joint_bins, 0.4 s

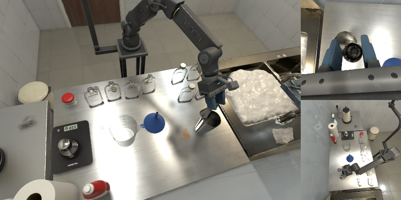R joints -23 36 67 -10 34 -166, 632 191 273, 67 17 -72, 25 -97 0, 37. Camera 829 -180 770, -47 22 -86, 29 95 9

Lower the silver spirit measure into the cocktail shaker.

126 128 129 128 127 128 84
